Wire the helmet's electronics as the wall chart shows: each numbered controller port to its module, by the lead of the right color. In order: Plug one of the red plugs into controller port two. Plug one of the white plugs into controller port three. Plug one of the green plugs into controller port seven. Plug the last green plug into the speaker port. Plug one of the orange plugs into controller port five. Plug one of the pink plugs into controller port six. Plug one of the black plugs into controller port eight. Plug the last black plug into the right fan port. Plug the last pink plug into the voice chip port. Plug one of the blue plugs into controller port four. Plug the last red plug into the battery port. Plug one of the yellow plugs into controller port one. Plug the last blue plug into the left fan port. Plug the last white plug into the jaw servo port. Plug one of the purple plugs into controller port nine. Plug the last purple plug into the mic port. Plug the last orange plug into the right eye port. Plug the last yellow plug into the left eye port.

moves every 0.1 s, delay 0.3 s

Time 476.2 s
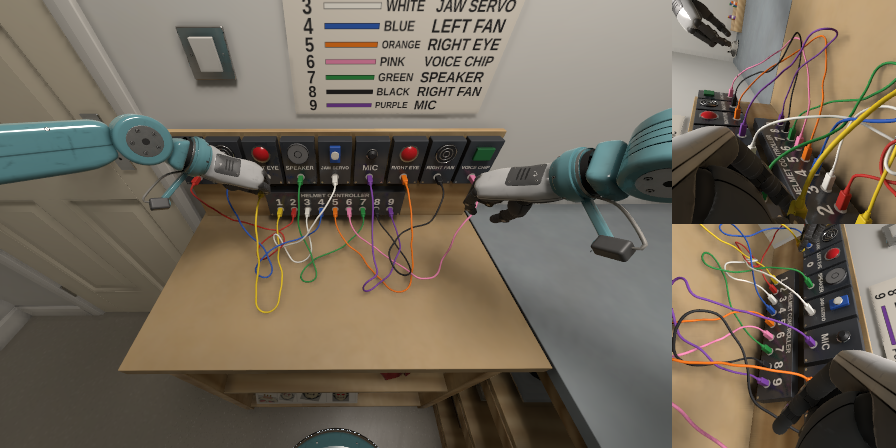C546 R568569326524591535417500556011t515528624i515566626m506543574e631522250 L457577351502582557400500503000t515459623i516439627m506464572e386523274 E500546

L500500515
L500500512
L500501509
L500500507
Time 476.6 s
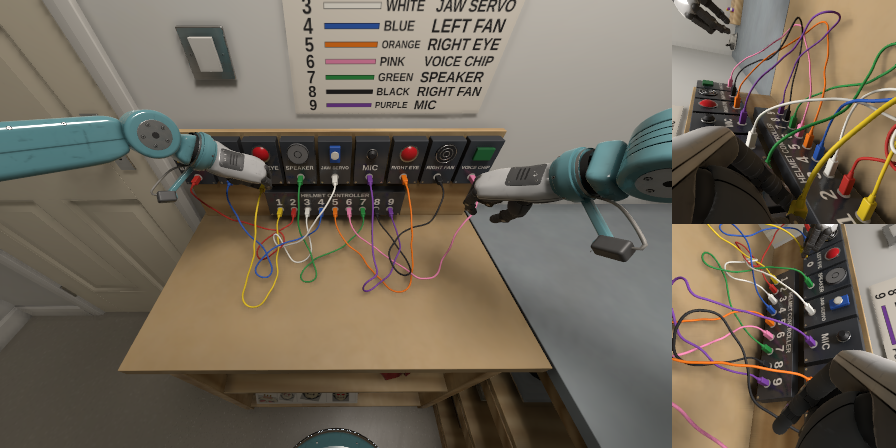C546 R568569326524591535417500556011t515528624i515566626m506543574e631522250 L457577358500581558400499501000t515459623i519439627m506464572e389524278 E500546

L499499506
hold
hold
hold
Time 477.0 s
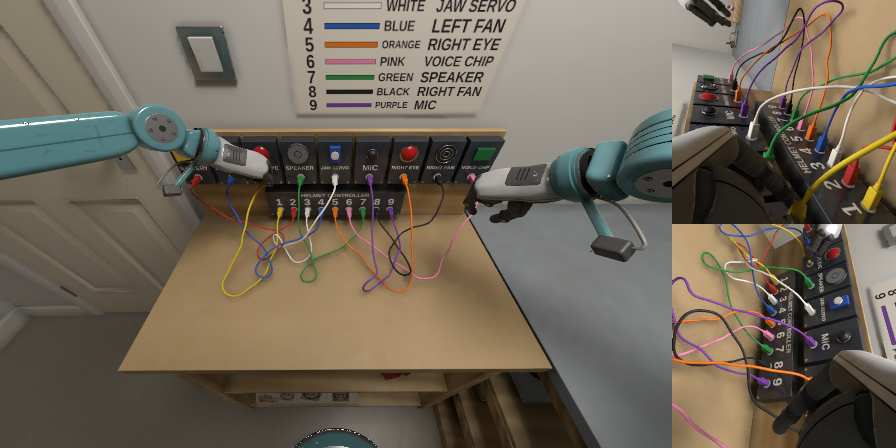C546 R568569326524590535417500556011t515528624i515566626m506543574e631522250 L456578362500582558400499502000t512457622i520439627m506464572e391525280 E500546

hold
hold
hold
L500500497
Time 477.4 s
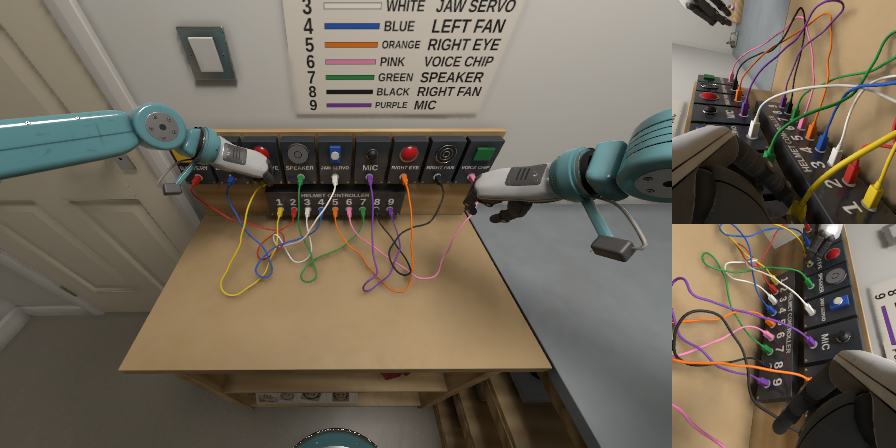C546 R568569326524590535417500556011t515528624i515566626m506543574e631522250 L456578362500582558400499502000t512457622i520439627m506464572e391525280 E500546

L500500492
L500500488
L500500487e494494493
L500500492e496496495
